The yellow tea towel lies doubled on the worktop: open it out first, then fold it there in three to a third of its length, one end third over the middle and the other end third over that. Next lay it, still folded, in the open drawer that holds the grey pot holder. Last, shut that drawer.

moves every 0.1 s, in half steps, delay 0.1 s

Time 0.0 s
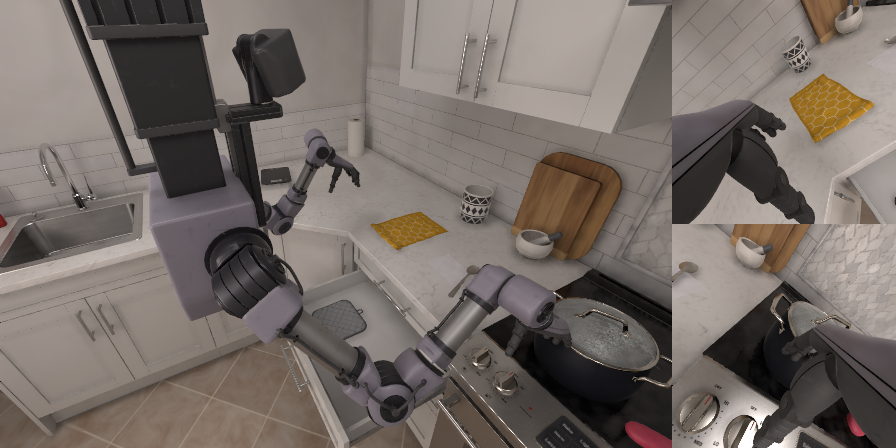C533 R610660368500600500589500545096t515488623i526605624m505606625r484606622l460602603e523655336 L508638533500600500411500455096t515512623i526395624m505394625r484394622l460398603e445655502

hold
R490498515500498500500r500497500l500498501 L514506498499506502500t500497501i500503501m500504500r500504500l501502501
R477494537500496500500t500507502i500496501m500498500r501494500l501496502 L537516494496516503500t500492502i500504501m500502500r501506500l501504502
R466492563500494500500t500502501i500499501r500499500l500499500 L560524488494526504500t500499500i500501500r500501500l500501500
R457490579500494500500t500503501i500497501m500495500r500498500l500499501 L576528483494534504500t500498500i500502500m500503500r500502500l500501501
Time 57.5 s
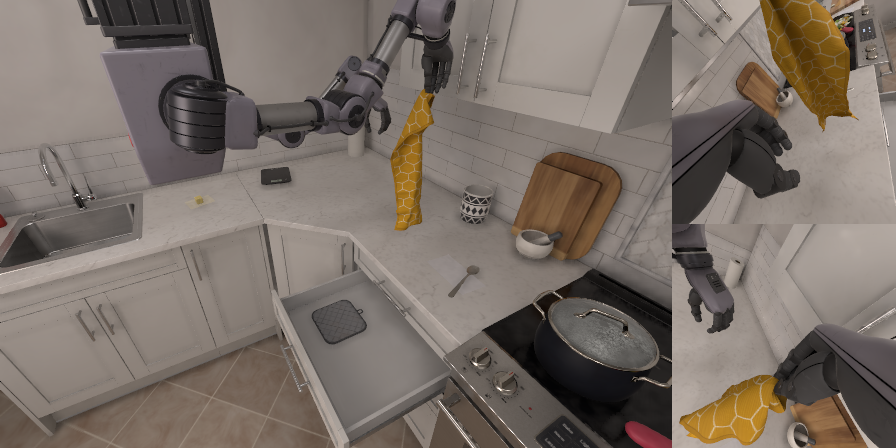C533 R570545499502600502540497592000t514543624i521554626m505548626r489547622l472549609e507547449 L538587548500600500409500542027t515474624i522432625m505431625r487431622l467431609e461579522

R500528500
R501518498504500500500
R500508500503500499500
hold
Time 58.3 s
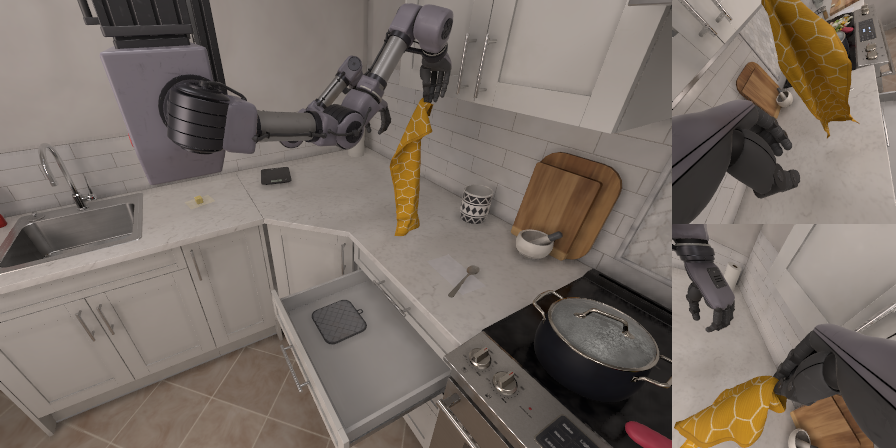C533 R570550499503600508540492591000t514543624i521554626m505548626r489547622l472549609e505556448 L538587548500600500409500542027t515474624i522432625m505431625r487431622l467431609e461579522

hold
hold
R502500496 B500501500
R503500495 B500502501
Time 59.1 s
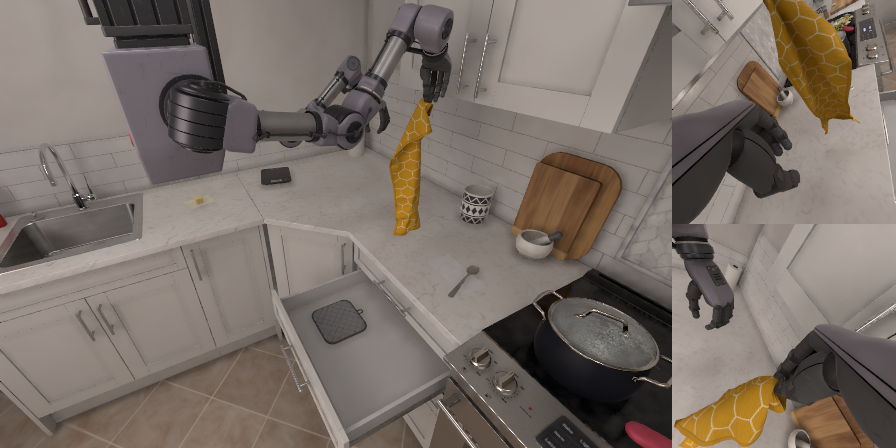C533 R570550499503600508539492592000t514543624i521554626m505548626r489547622l472549609e506556448 L537587550500600500409500542028t515474624i522432625m505431625r487431622l467431609e460579523

R509500478 B500507505
R510500476500502500500 B500508505
R513498471500502500500 B500508506
R515500467500504500500 B500509507
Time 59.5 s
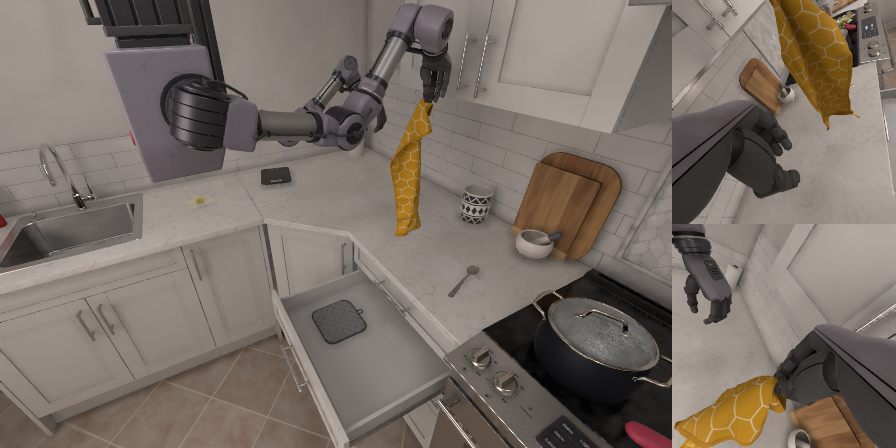C533 R570550499503600508539492592000t514543624i521554626m505548626r489547622l472549609e506557450 L534587555500600500409500540028t515474624i522432625m505431625r487431622l467431609e458579527

R515500465 B500510507
R515500463500504500500 B500511508
R516498459 B500512508
R518500455500504500500 B500513509
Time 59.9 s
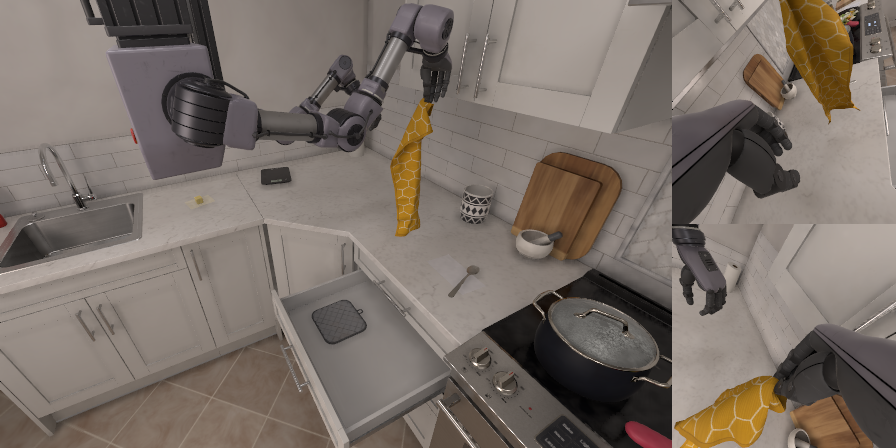C533 R570550498503600508540492591000t514543624i521554626m505548626r489547622l472549609e507559451 L530587561500600500408500539028t515474624i522432625m505431625r487431622l467431609e455579531

R520500452 B501514509
R520500452499504502500 B501514510
R521500450500504500500 B501515510
R520500447500504500500 B501516511
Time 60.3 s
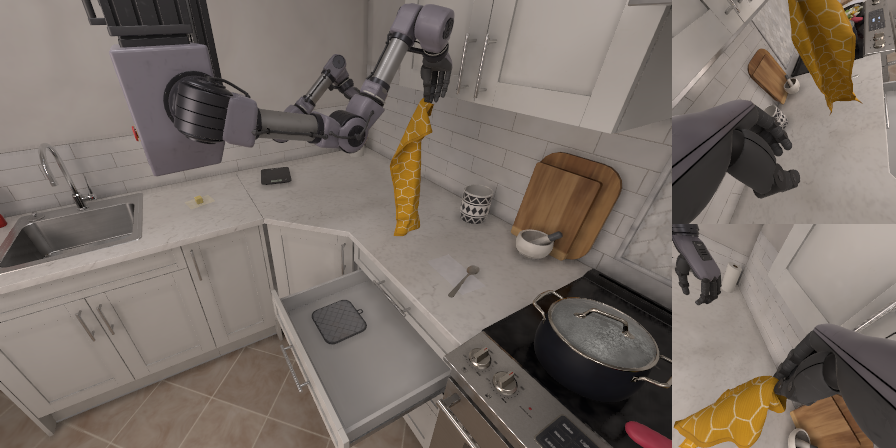C533 R570550498503600507540492592000t514543624i521554626m505548626r489547622l472549609e508560453 L524587570500600500407500536028t515474624i522432625m505431625r487431622l467431609e450579537

R521502446500504500500 B501516511
R522498444500504500500 B501516512
R521500441500506500500 B501516512
R522500439500506500500 B501517512
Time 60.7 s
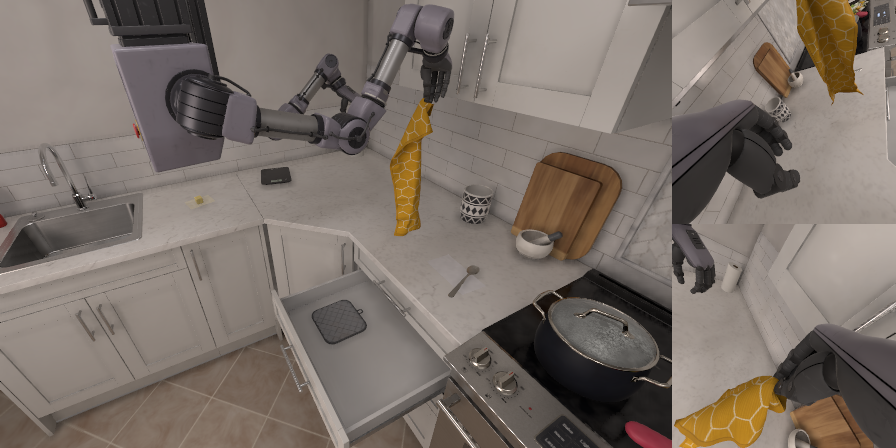C533 R570550498503600508539492592000t514543624i521554626m505548626r489547622l472549609e509562454 L517587580500600500406500533028t515474624i522432625m505431625r487431622l467431609e444579544

R522500439500504500500 B502518512
R523500438500504500500 B502518512
R523500438500506500500 B502518513
R521500437499506502500 B502518512
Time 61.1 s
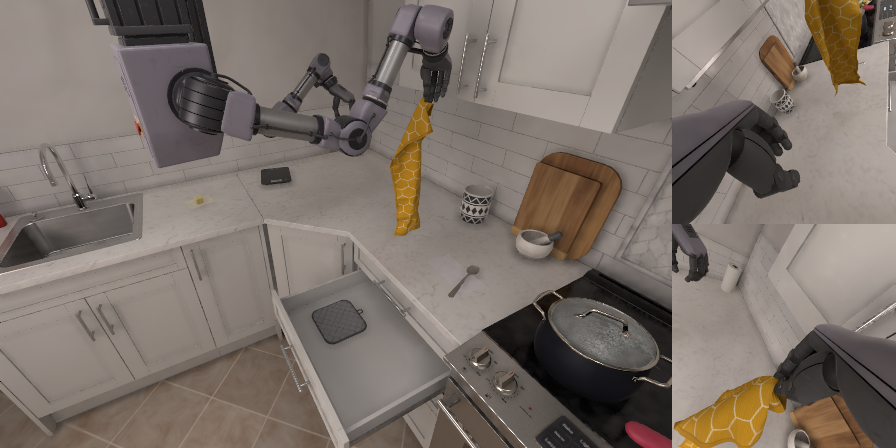C533 R570550498504600508539491592000t514543624i521554626m505548626r489547622l472549609e510564455 L509587590500600500404500530028t515474624i522432625m505431625r487431622l467431609e438579552

R520500438500504500500 B503518512
R521500437500504500500 B503518512
R521500437500506500500 B503517513
R521498437 B502517513
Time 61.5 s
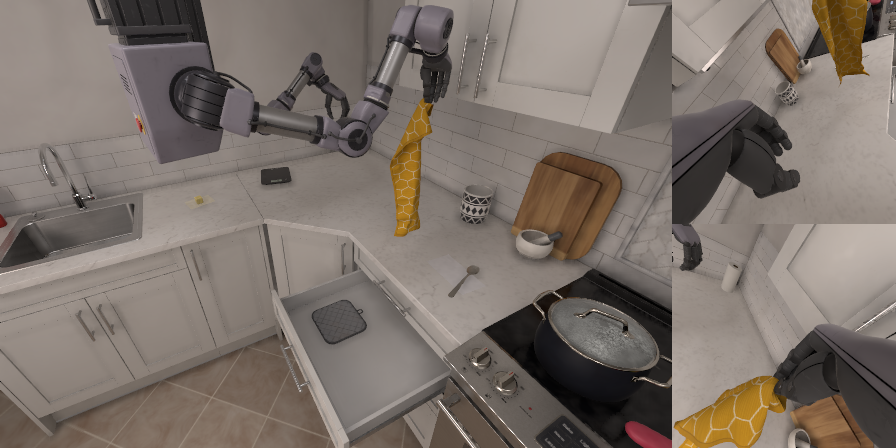C533 R570550498503600507539492592000t514543624i521554626m505548626r489547622l472549609e511565455 L500587602500600500403500526028t515474624i522432625m505431625r487431622l467431609e429579563

R519500440500504500500 B502517512
R519500440500504500500 B502517512
R519500440500506500500 B503517512
R518500442500506500500 B503516511
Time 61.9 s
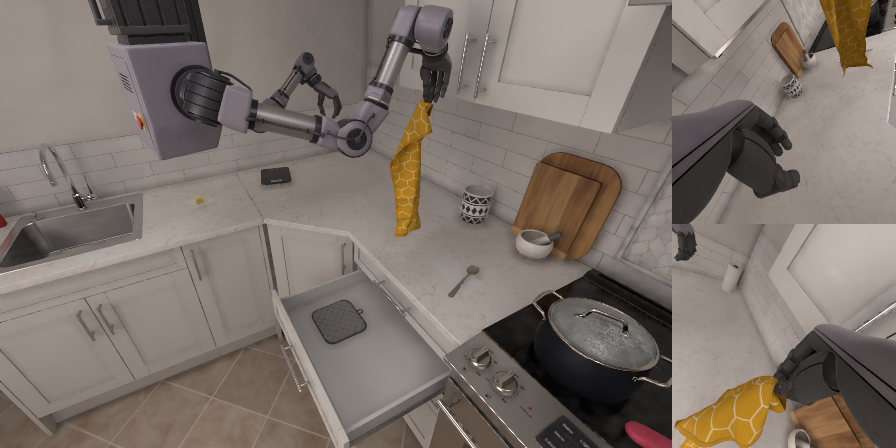C533 R570550498503600508539492592000t514543624i521554626m505548626r489547622l472549609e511565454 L493587611500600500403500523028t515474624i522432625m505431625r487431622l467431609e424579568

R517500444 B503516511
R516500446500504500500 B502515511
R516500447500504500500 B502515510
R514500446500504500500 B502514510
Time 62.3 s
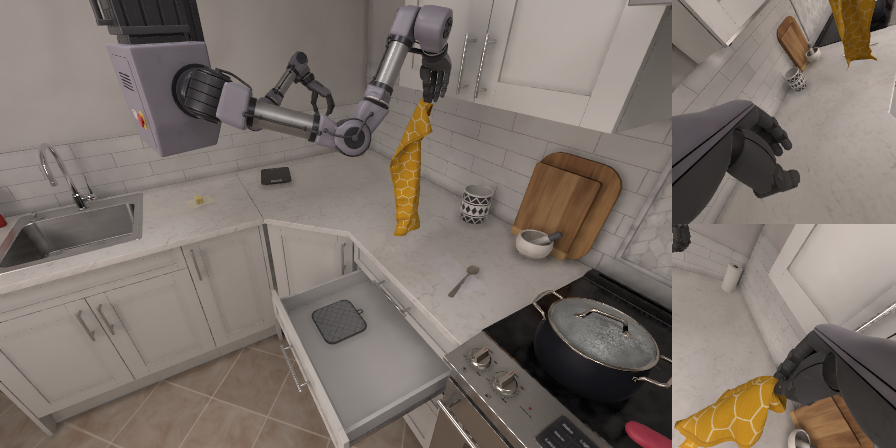C533 R570550498503600507539492592000t514543624i521554626m505548626r489547622l472549609e511564453 L485587620500600500402500519028t515474624i522432625m505431625r487431622l467431609e418579575

R514498451500504500500 B502514509
R513500453500504500500 B502513509
R512502459500504500500 B502512508
R512500459500504500500 B502511508
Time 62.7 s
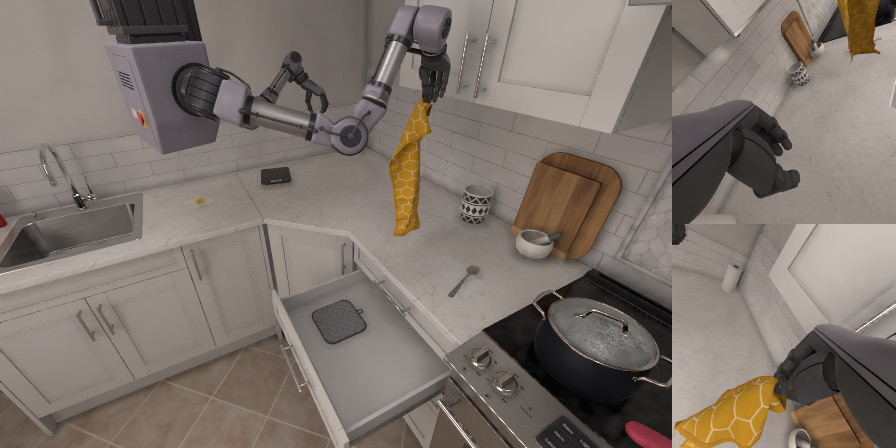C533 R569550498503600507539492592000t514543624i521554626m505548626r489547622l472549609e509563452 L479587628500600500401500517028t515474624i522432625m505431625r487431622l467431609e412579581

R510498462 B501510507
R509500464500502500500 B501509507
R509500469500502500500 B501508506
R508500475500502500500 B501508505
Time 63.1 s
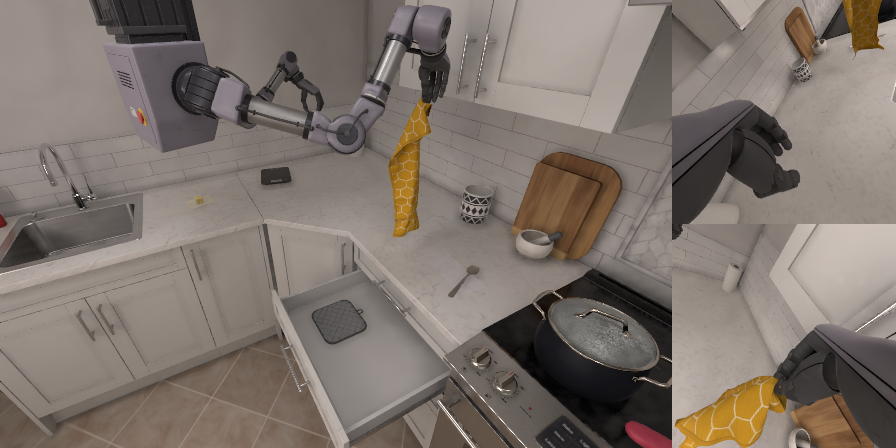C533 R569550497503600507539492592000t514543624i521554626m505548626r489547622l472549609e508562450 L473587634500600500401500515028t515474624i522432625m505431625r487431622l467431609e407579586

R507500477500502500500 B501507505
R504500479500502500500 B501506504
R504498484 B501504503
R504500488 B501503502
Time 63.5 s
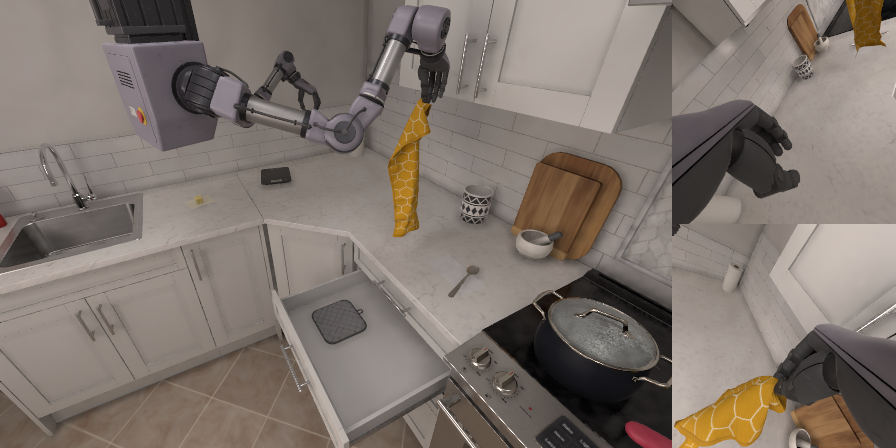C533 R568550498504600507539492592000t514543624i521554626m505548626r489547622l472549609e507561450 L470587637500600500401500514028t515474624i522432625m505431625r487431622l467431609e404579588

R502500492 B501502502
R501500494
hold
hold
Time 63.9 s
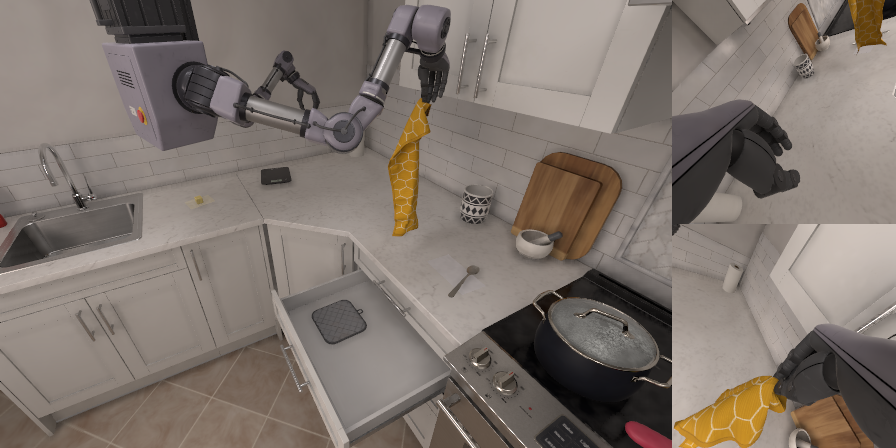C533 R568550498504600507539492592000t514543624i521554626m505548626r489547622l472549609e506561450 L469587638500600500401500513028t515474624i522432625m505431625r487431622l467431609e404579589

hold
hold
hold
hold
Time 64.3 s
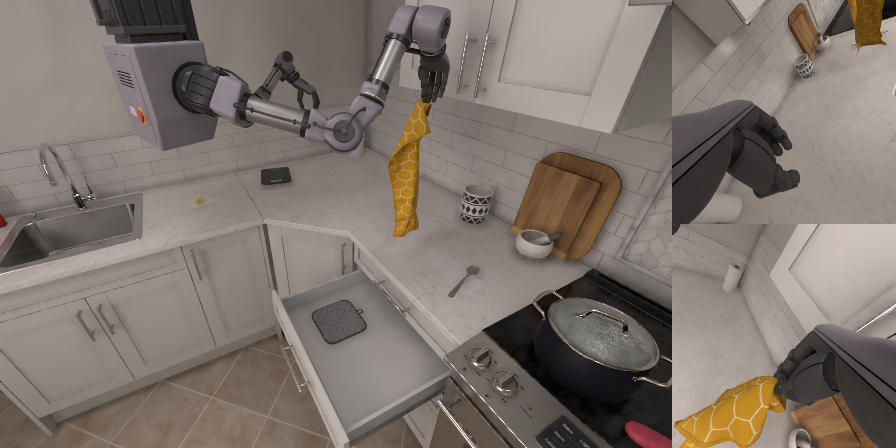C533 R568550497503600507539492592000t514543624i521554626m505548626r489547622l472549609e506561449 L469587638500600500401500513028t515474624i522432625m505431625r487431622l467431609e404579589

hold
hold
R499508502499508502500 L501508494500506500500
R501518503496516503500 L502518487500512500500
R500526504496524503500 L503528481500518500500
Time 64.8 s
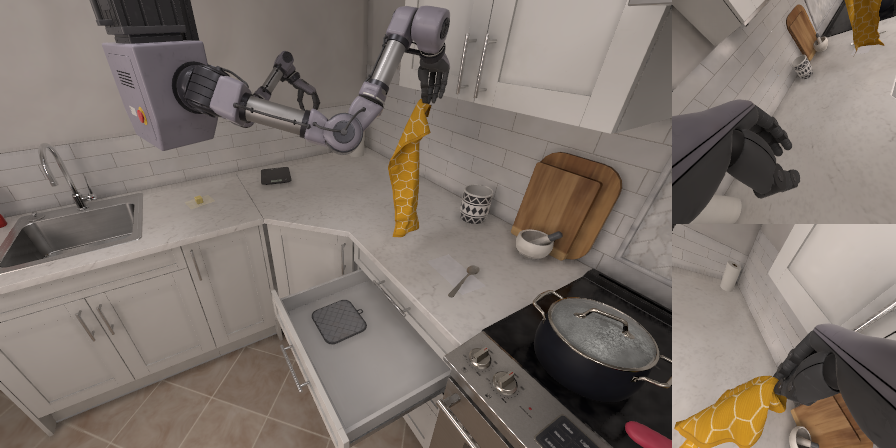C533 R568551498503600507542493590000t514543624i521554626m505548626r489547622l472549609e506561449 L469588637500600500401500516028t515474624i522432625m505431625r487431622l467431609e404579589

R499528506495528502500 L504530479500520500500m500501500
R500530504494528504500 L505532478500520500500
R499532506494528504500 L505532478500522500500
R497530510495524504500 L505532478500522500500
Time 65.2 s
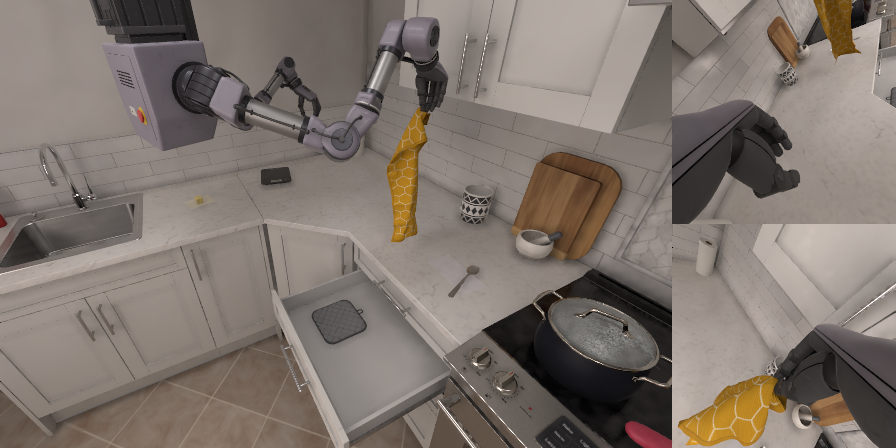C533 R568557499502600503559497581000t514543624i521554626m505548626r489547622l472549609e505566450 L470594633500600501404500530027t515474625i522432625m505432625r487431622l467431609e404582587

R494532517496522503500 L504532479500520500500r500501500
R488530528497512501500 L505532478498520499500
R481532537 L505532478500520500500
R478532543 L504532479500522500500
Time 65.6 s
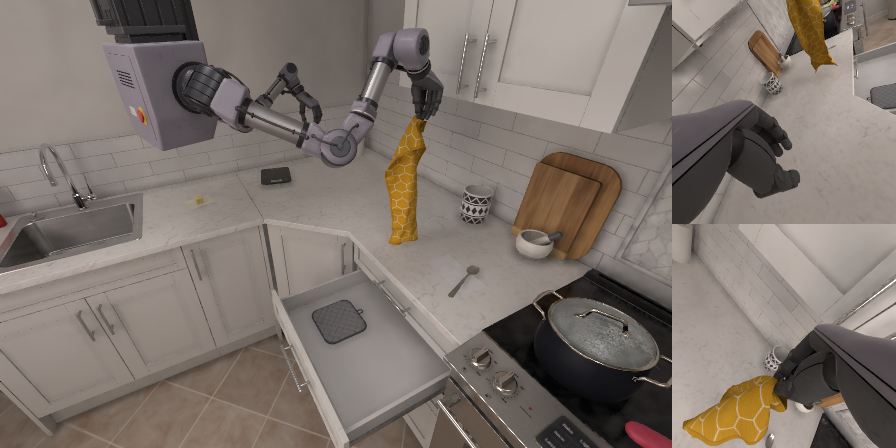C533 R566565504500600500568500573000t514543624i521554626m505548626r489547622l472549609e502574456 L471602627500600500411500546027t515474625i522432625m505432625r487432622l467431609e404584584

R478534543500500500500 L505532478500522500500
R478534543 L505530478500520500500
R477532545 L505532478499520502500i500501500l500501500
R478534547 L504532479500522500500
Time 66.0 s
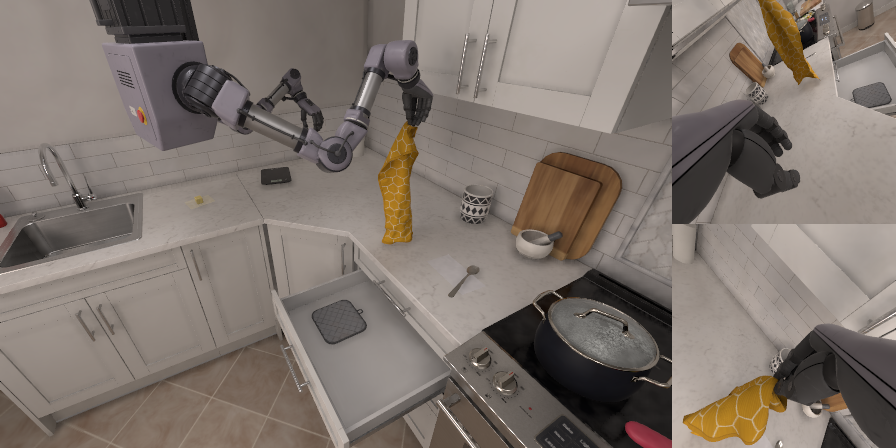C533 R561572513500600500569500573000t514543624i521554626m505548626r489547622l472549609e498581463 L472608623500600500419500558027t515474625i522432625m505432625r487432622l467431609e405585582

R480536548500496500500 L504532479500522500500
R481538546500494500500 L505532478500520500500
R482542549500494500500 L505530478500520500500
R481542551500494500500 L503526481500518500500
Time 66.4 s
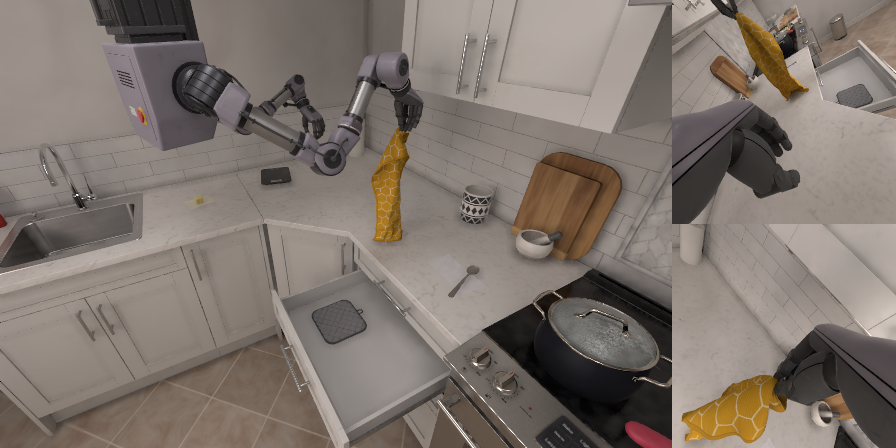C533 R557580523500600500566500575000t514543624i521554626m505548626r489547622l472549609e493587472 L473615618500600500429500570027t515474625i522433625m505432625r487432622l467431609e406585580

R481540551500494500500 L501518489500512500500
R481540551500492500500 L501508494
R481542551500492500500 L501502498
R485534539500494500500
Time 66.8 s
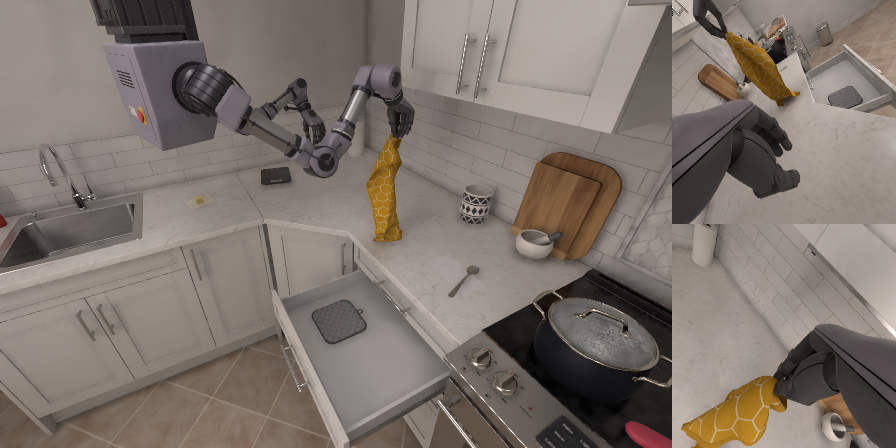C533 R554587532500600500563500578000t514543624i521554626m505548626r489547622l472549609e489590479 L473617616500600500433500574027t515474625i522433625m505432625r487432622l467431609e406585580

R490524529
R495510513500498500500
hold
R500500500
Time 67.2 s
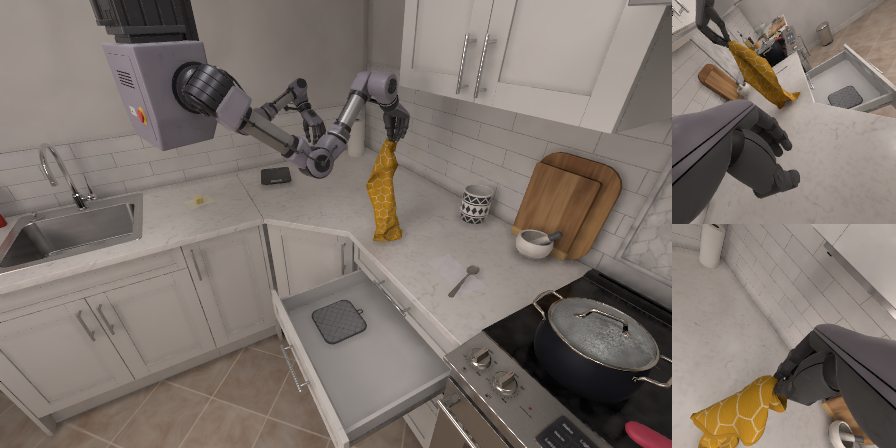C533 R552591537500600500561500579000t514543624i521554626m505548626r489547622l472549609e485592484 L473617617500600500433500574027t515474625i522433625m505432625r487432622l467431609e406585580

hold
hold
hold
hold
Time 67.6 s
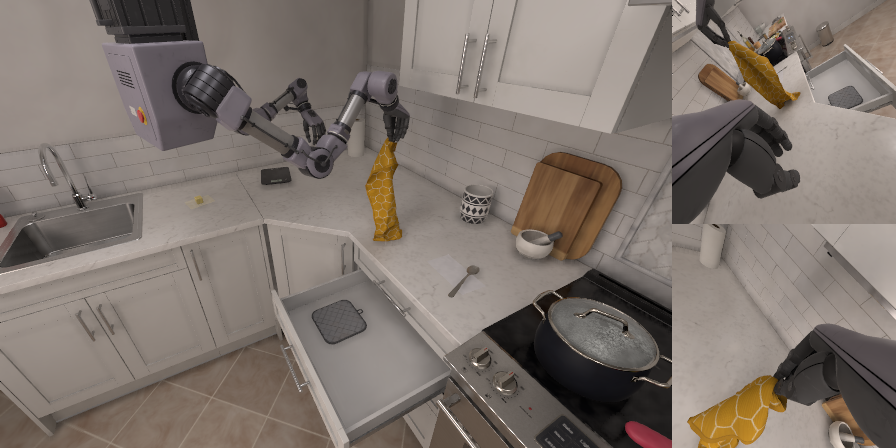C533 R552591537500600500561500579000t514543624i521554626m505548626r489547622l472549609e485592484 L473617616500600500433500574027t515474625i522433625m505432625r487432622l467431609e406585580

hold
hold
hold
hold
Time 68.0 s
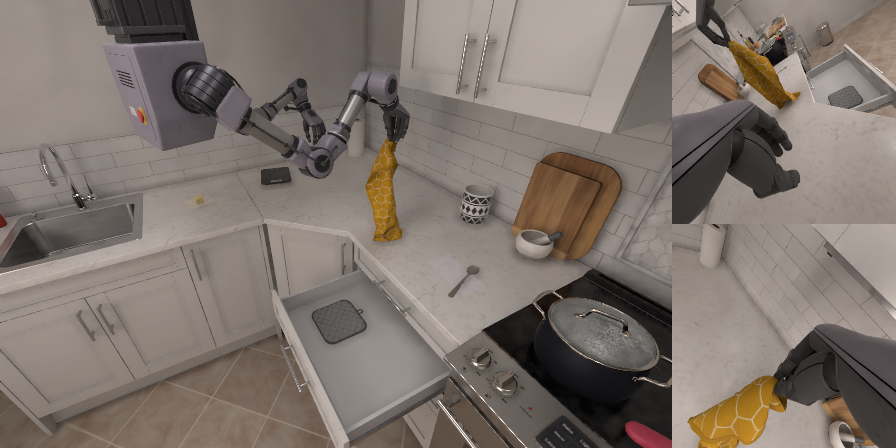C533 R552591537500600500561500579000t514543624i521554626m505548626r489547622l472549609e485592484 L473617617500600500433500574027t515474625i522433625m505432625r487432622l467431609e406585580

hold
hold
hold
hold
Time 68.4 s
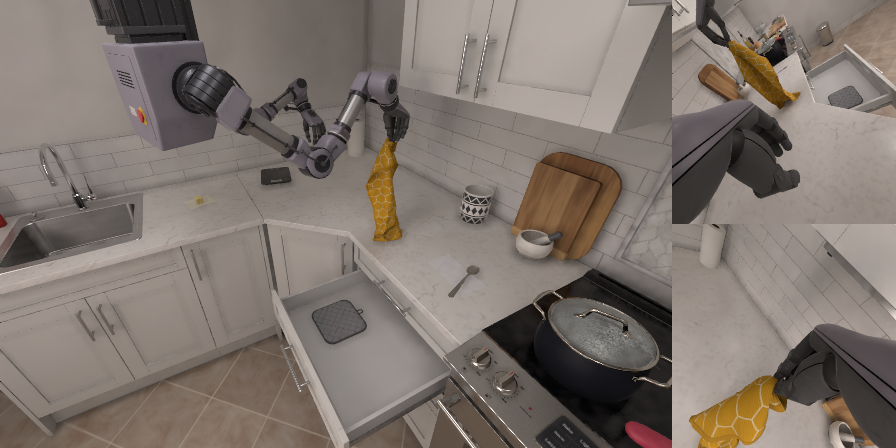C533 R552591537500600500561500579000t514543624i521554626m505548626r489547622l472549609e485592484 L473617617500600500433500574027t515474625i522433625m505432625r487432622l467431609e406585580

hold
R499478502503498499500 L491498513
R497456505504496497500 L482496527
R496436507506494496500 L474492538
R494430508506494496500 L470492541
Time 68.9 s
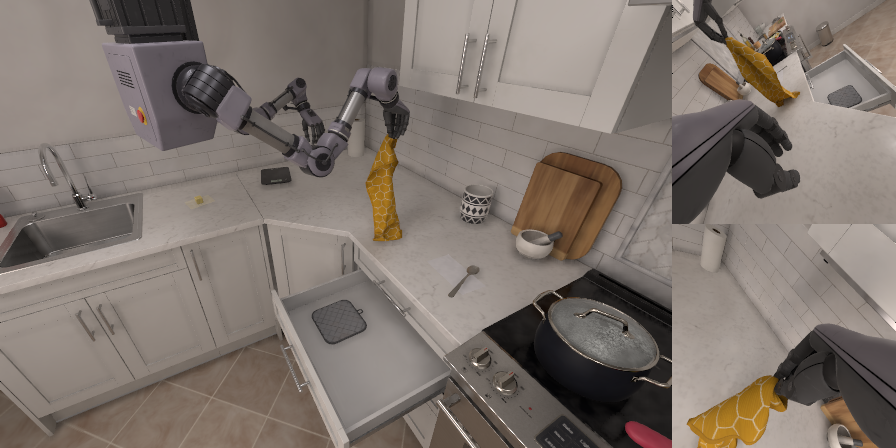C533 R552587538501600501560498580000t514543624i521554626m505548626r489547622l472549609e486591485 L471617619500600500433500574027t515474625i522433625m505432625r487432622l467431609e405585582

R495422506507494495500 L468492546
R494422508507492495500 L468492546
R495422509509492496500 L468492546
R495426509508492497500 L469492543
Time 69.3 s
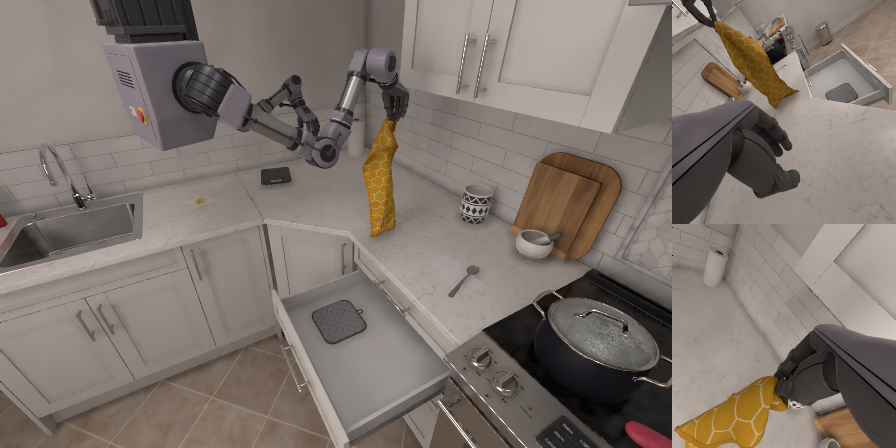C533 R551572540504600507556492583000t514543624i521554626m505548626r489547622l472549609e490584487 L465615628500600500433500574027t515474625i522433625m505432625r487432622l467431609e401583589

R495426509506492496500 L468492545
R495426511507494495500 L468492545
R490434515507494495500 L468492545
R486444524506494496500 L469492543
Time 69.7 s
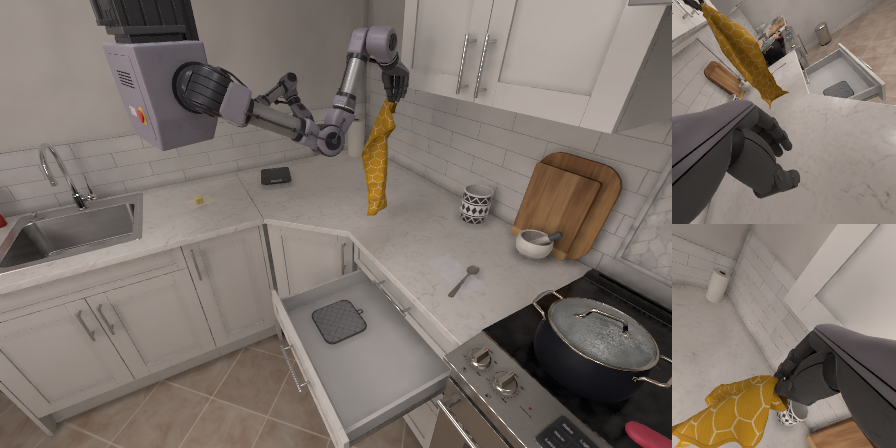C533 R550556542507599512551486585000t514543624i521554626m505548626r489547622l472549609e494576491 L458614638500600500433500574027t515474625i522433625m505432625r487432622l467431609e398579595

R481456537500496500500 L475494537500502500500
R476468551493500501500 L482496527
R470478563488504501500 L491498513
R465490570487506503500
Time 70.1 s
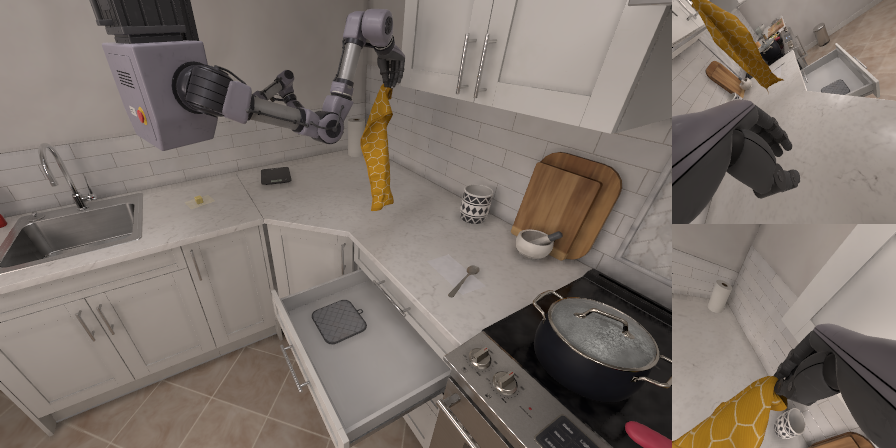C533 R546546549508599513549485586000t514543624i521554626m505548626r489547622l472549609e493569501 L453613645500600500433500575027t515474625i522433625m505432625r487432622l467431609e395575600

R463492573487504503500
R463494573487504503500
R463494573487504503500
R466496572487504503500
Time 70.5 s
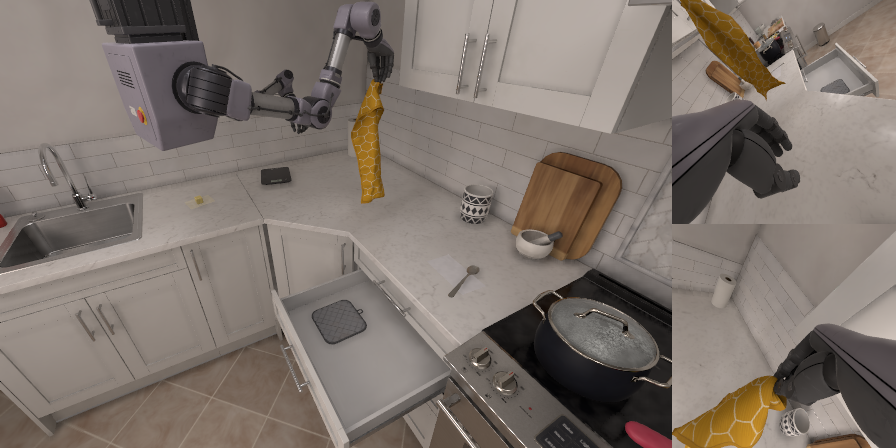C533 R538544565506600502552495585000t514543624i521554626m505548626r489547622l472549609e481560521 L453613645500600500433500575027t515474625i522433625m505432625r487432622l467431609e395575601

R467496569492502503500
R468496567498500504500
R468498562503498504500
R469500561504496505500
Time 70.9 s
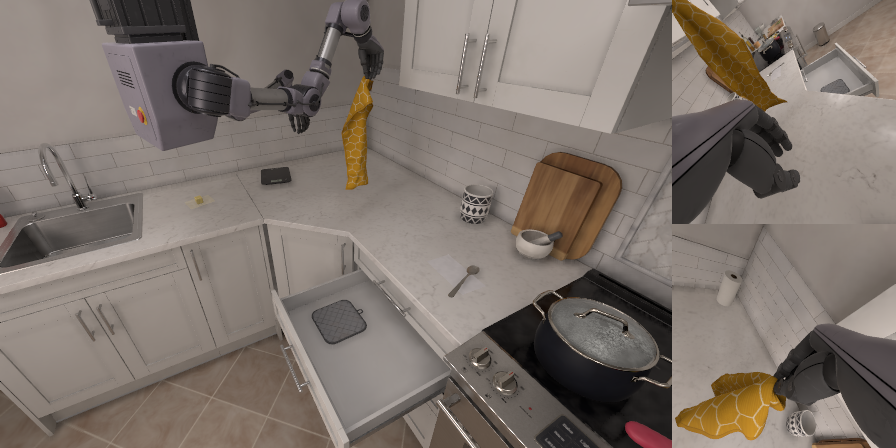C533 R532544578503600497553501585000t514543624i521554626m505548626r489547622l472549609e475554528 L453613645500600500433500575027t515474625i522433625m505432625r487432622l467431609e395575601

R470502559504496506500
R470500559504498506500
R471498562504498505500
R469500561504496505500
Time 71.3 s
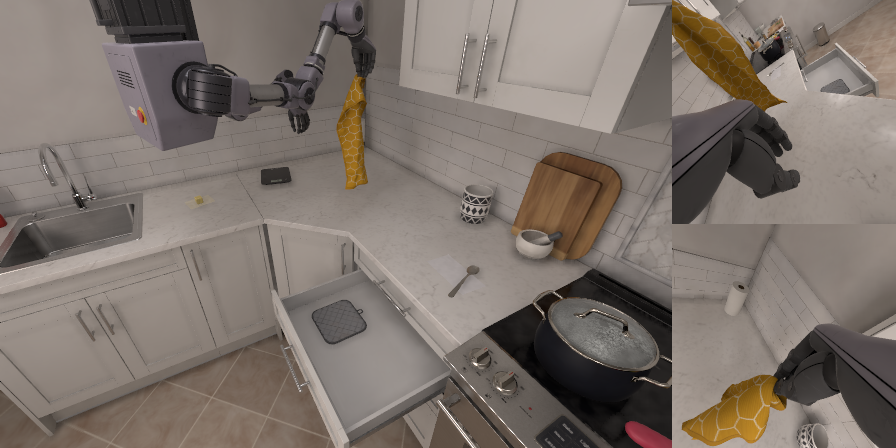C533 R524544592499600500551501586000t514543624i521554626m505548626r489547622l472549609e469549533 L453613645500600500433500575027t515474625i522433625m505432625r487432622l467431609e395575601

R470500559504496505500
R472500555504498505500
R476498546503498504500
R485500533503498504500
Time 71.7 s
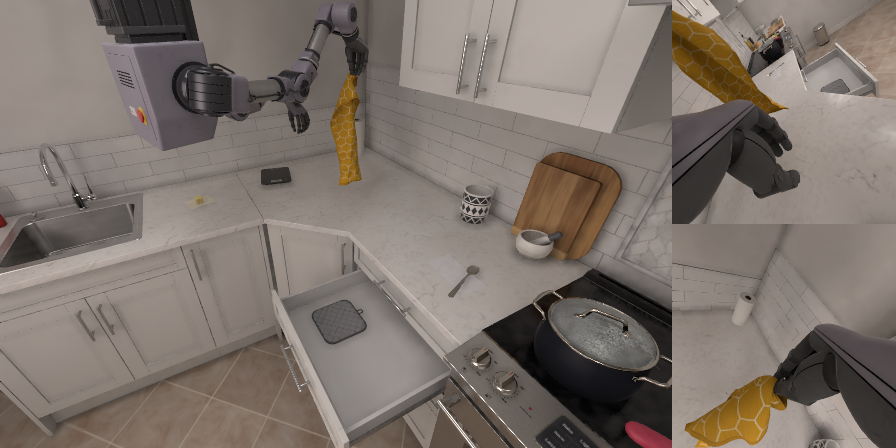C533 R518544604496600502549500587000t514543624i521554626m505548626r489547622l472549609e466543536 L453613645500600500433500574027t515474625i522433625m505432625r487432622l467431609e395575601

R492500516
R497500505
hold
hold
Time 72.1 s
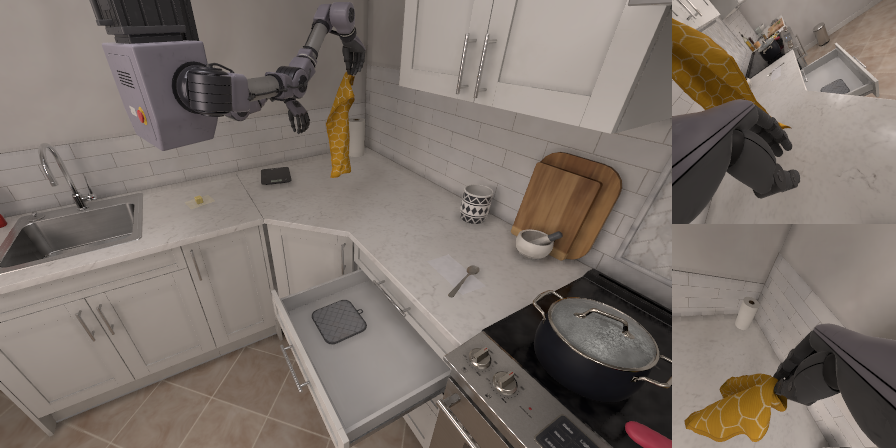C533 R517544607494600503549500587000t514543624i521554626m505548626r489547622l472549609e465542536 L453613645500600500433500575027t515474625i522433625m505432625r487432622l467431609e395575601

R500500500
hold
hold
hold
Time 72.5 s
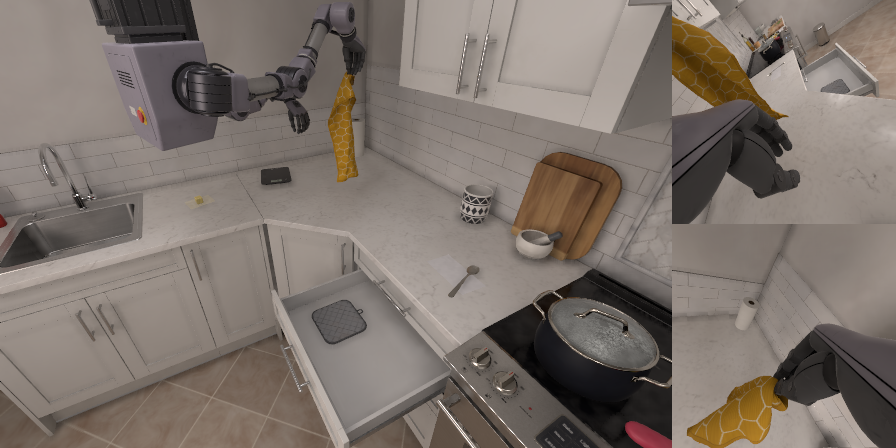C533 R517544608494600503549500587000t514543624i521554626m505548626r489547622l472549609e465542536 L453613645500600500433500575027t515474625i522433625m505432625r487432622l467431609e395575601

hold
hold
hold
hold
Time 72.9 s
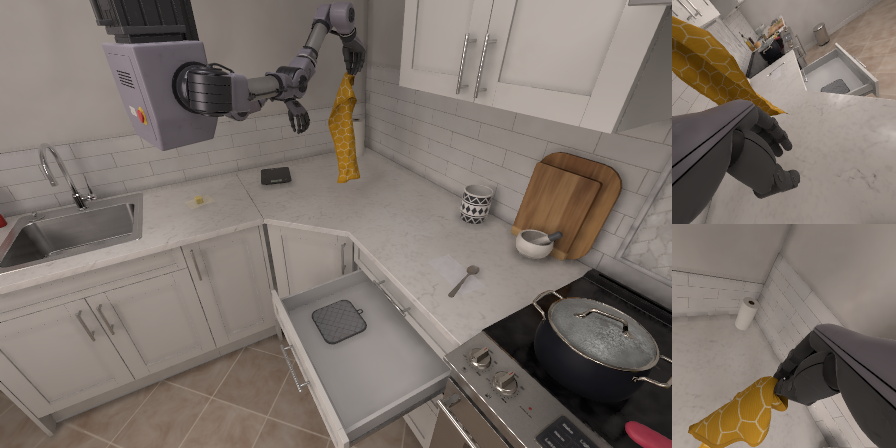C533 R517544608494600503549500587000t514543624i521554626m505548626r489547622l472549609e465542536 L453613645500600500433500574027t515474625i522433625m505432625r487432622l467431609e395575601

hold
hold
hold
hold
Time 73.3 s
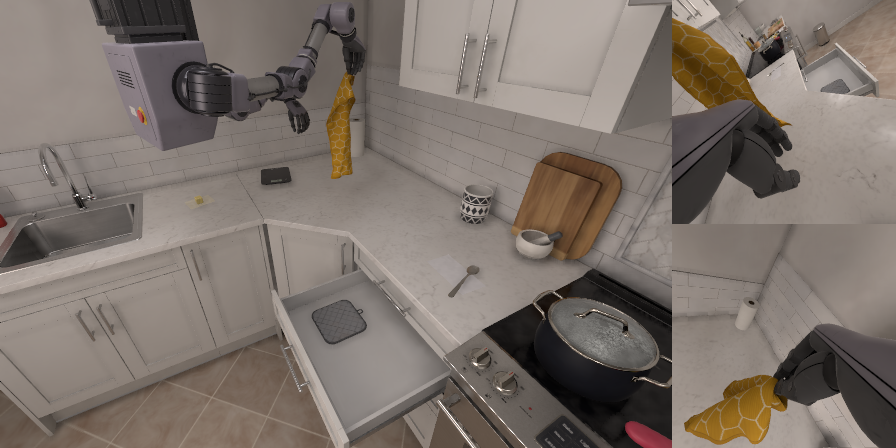C533 R517544608494600503549500587000t514543624i521554626m505548626r489547622l472549609e465542536 L453613645500600500433500574027t515474625i522433625m505432625r487432622l467431609e395575601

hold
hold
hold
hold
